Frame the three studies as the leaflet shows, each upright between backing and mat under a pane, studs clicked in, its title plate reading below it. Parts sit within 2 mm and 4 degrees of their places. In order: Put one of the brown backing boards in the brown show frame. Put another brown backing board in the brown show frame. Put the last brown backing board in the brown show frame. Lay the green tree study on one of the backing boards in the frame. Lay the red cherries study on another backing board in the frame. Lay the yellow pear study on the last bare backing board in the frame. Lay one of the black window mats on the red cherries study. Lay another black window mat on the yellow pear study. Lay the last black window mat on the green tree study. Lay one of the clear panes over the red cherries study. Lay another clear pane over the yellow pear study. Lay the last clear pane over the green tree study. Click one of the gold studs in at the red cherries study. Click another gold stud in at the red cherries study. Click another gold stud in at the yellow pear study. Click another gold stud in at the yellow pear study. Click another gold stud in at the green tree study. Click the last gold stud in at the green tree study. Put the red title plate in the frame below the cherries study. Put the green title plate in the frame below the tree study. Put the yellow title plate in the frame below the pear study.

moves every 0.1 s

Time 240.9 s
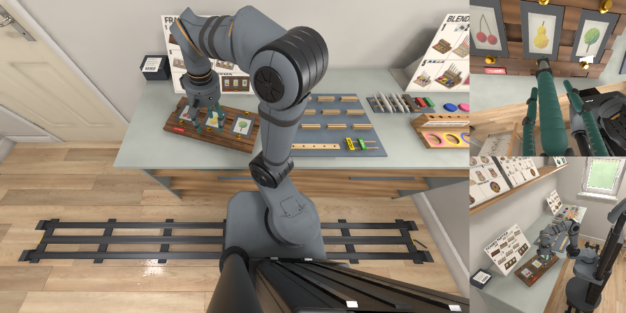C562 R478619349499600501589500545077e518537308

R549496496499531499500
R547496496499531499500
R546496497499531499500
R545497497499531498500
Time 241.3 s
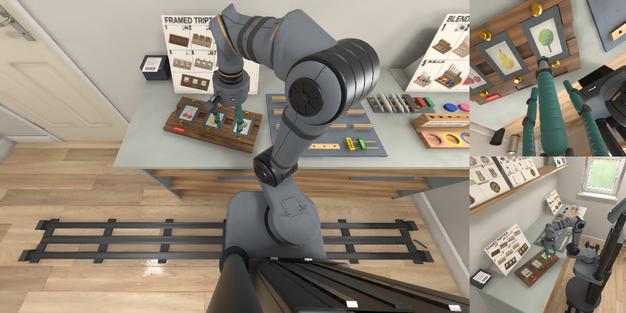C562 R498617347499600500600501501077e531536299

R544498497499531498500
R544498497500531499500
R542498497500530499500
R536498497499525499500
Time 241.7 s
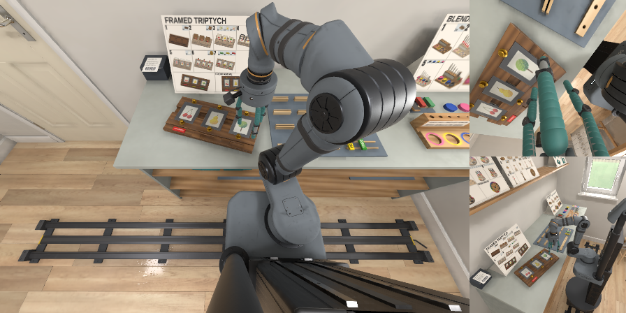C562 R516616346500600500590500457077e537537291

R528499498499520499500e522501498
R524499499500518499500e534500504
R529499498500520499500e537499502
R535499497500525500500e535499498
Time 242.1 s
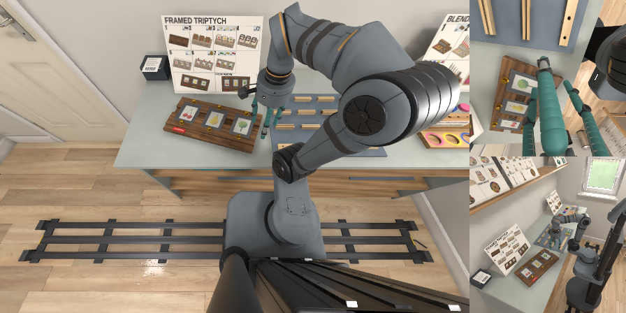C562 R529616345501600500573500432077e550538291

R540499497500529500500e532500494
R542499497500530500500e526500492
R541499497500530500500e520500491
R541500497500531500500e514500490
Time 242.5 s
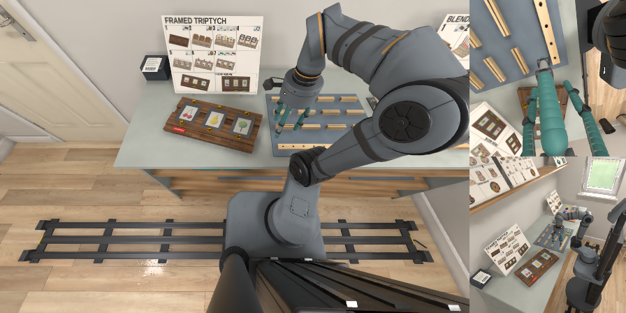C562 R546615344500600500536500407077e561538287

R542500497500531500500e509500491
R542500497500530500500e509500492
R542500497500530500500e513499495
R543501497500530499500e516498496
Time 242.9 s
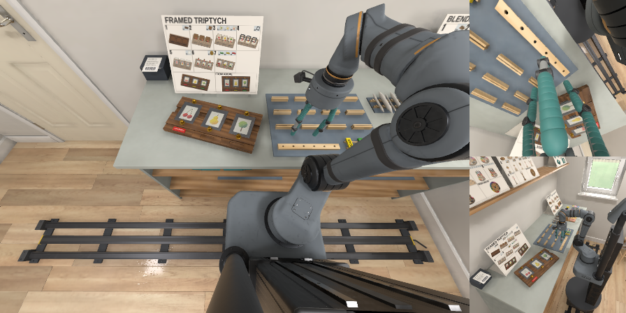C562 R565615342500600500490500400077e566537283

R543501497500530499500e514498498
R543501497500530499500e508498499
R545501497500530500500
R546502497500530500500
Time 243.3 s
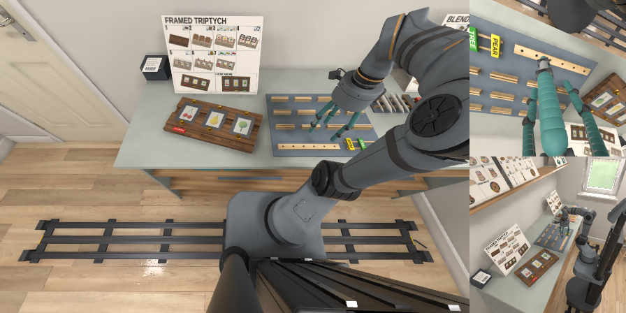C562 R584616341499600500448499415077e571537283

R547503497500530499500
R549503497500530499500
R550504497500530499500
R553505497500531498500
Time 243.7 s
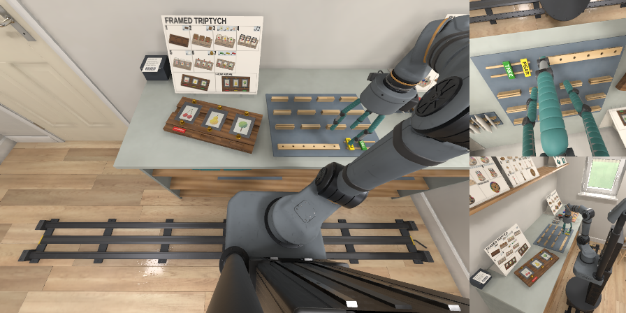C562 R605618339499600500415499447077e575536288

R553507497500530498500
R552508497500528499500
R549510497500525499500e527505512
R543511497500521499500
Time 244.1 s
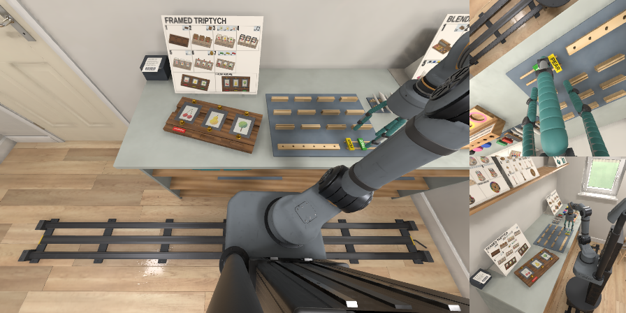C562 R627621337499600499401499485077e586538295

R531512498500515499500
R520513500501510498500
R511511501501506498500
R504506500500503499500
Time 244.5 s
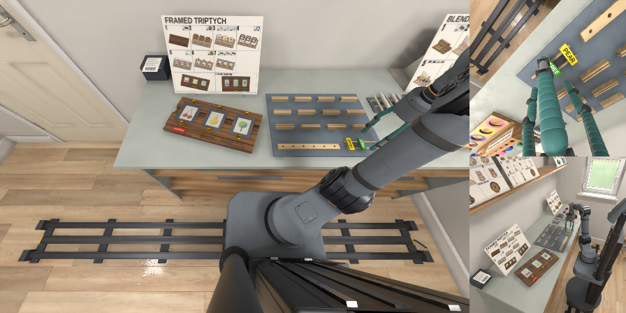C562 R635626337499600500400499500077e592540298

hold
hold
hold
hold
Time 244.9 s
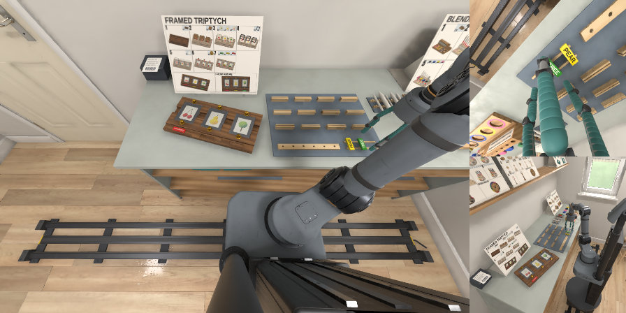C562 R635626337500600500400500500077e592540298

R500507500
R500514500500501500500
R501515500
R501512500
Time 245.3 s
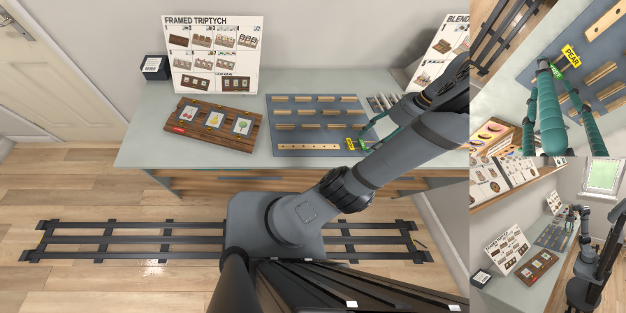C562 R635632337500600500400500501077e593540299

R500508500
R500504500
hold
R500500500
R500500500500500500483
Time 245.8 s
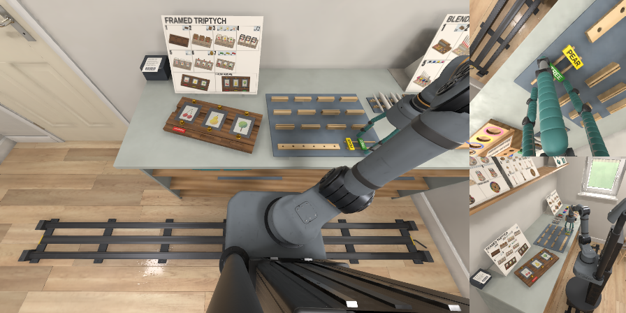C562 R635633337500600500400500501077e593540299

hold
hold
hold
hold
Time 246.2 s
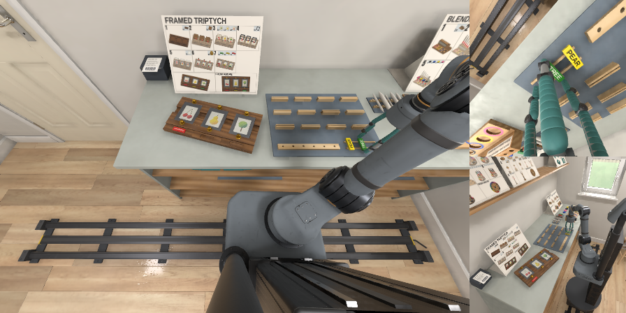C562 R635633337500600500400500501066e594540299

hold
hold
R500500500500500500505
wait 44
R500497500
R500494500
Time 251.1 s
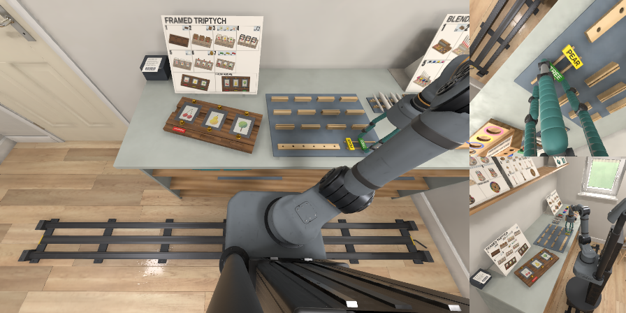C562 R635632337500600500400500501065e593540299

R500489500
R500484501500498500500
R497477503500492500500
R492470505501484499500
